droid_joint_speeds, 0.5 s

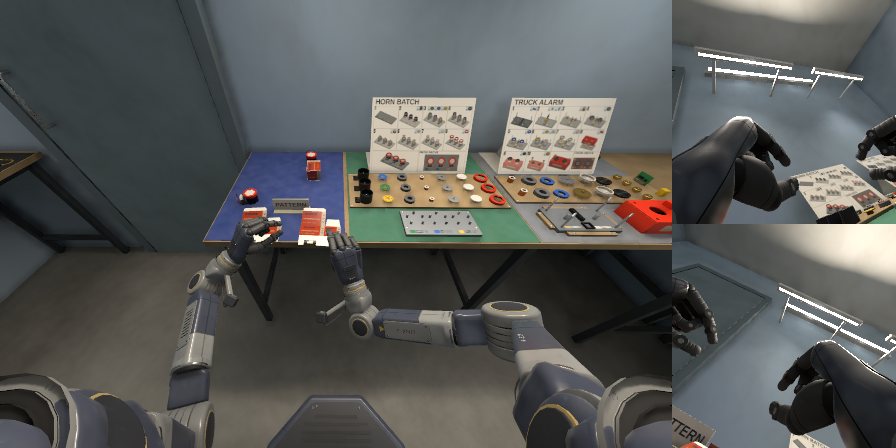R joints 30 46 -119 78 -96 -81 131, 519 18 93, 94 33 0, -3 8 100, 6, tips 15 31 124, 15 62 125, 6 44 75, -10 41 66, -21 39 60. L joints 49 16 -35 74 133 -72 -102, 530 160 113, 59 -80 -12, -12 6 -99, 6, tips 15 -31 124, 16 -62 125, 6 -43 74, -10 -40 66, -21 -39 59. Torso joints 500. Base. Head 0 46. Camera 114 0 560, 70 0 -72, 0 -100 0

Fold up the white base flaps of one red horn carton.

[-0.08, 0.07, 0.05, -0.06, 0.01, 0.06, 0.33, 0.93, 0.000, 0.000, 0.000, 0.000, 0.000, 0.000, 0.000, 0.000, 0.000, 0.000, 0.000, 0.000, 0.000, 0.000, 0.000, -0.27, -0.10, 0.03, -0.12, 0.29, 0.01, -0.55, 0.94, 0.000, 0.000, 0.000, 0.000, 0.000, 0.000, 0.000, 0.000, 0.000, 0.000, 0.000, 0.000, 0.000, 0.000, 0.000, 0.000, 0.000, 0.000, 0.000, 0.00, 0.00]
